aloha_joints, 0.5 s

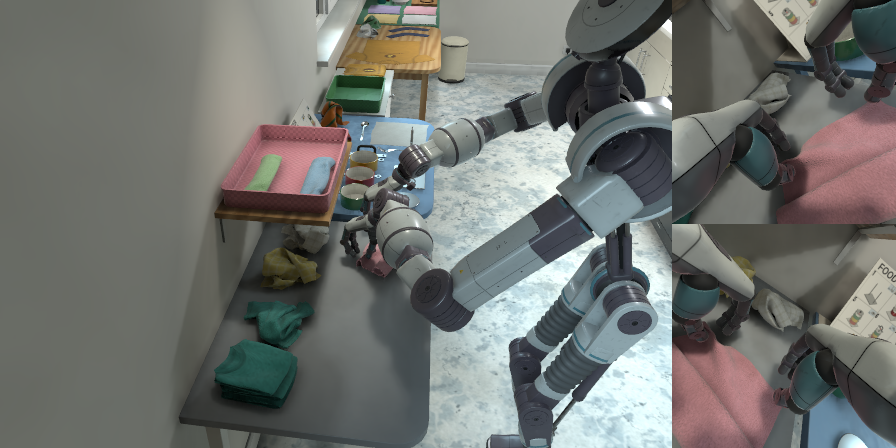R joints 25 62 -36 114 29 -57 51, 571 -366 803, -5 1 -100, 100 -5 -5, 26, tips 22 35 153, 30 81 155, 6 82 155. L joints 59 11 -77 91 19 -71 55, 612 -208 779, -4 2 -100, -92 39 5, 26, tips 22 -35 153, 30 -81 154, 6 -81 154. Torso joints 535. Base. Camera 456 1285 1892, 13 -82 -56, -99 -15 -1
[1.037, 0.195, -1.349, 1.583, 0.324, -1.234, 0.958, 0.22, 0.022, -0.035, 0.153, 0.030, -0.081, 0.154, 0.006, -0.081, 0.154, 0.433, 1.090, -0.630, 1.987, 0.508, -0.992, 0.886, 0.22, 0.022, 0.035, 0.153, 0.030, 0.081, 0.155, 0.006, 0.082, 0.155, 0.535, 0.000, 0.000, 0.000]

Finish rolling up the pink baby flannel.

[1.034, 0.225, -1.363, 1.680, 0.286, -1.279, 1.000, 0.22, 0.021, -0.035, 0.153, 0.030, -0.081, 0.154, 0.006, -0.081, 0.154, 0.389, 1.111, -0.630, 2.033, 0.425, -0.975, 0.954, 0.22, 0.022, 0.035, 0.153, 0.030, 0.081, 0.155, 0.006, 0.082, 0.155, 0.536, 0.000, 0.000, 0.000]
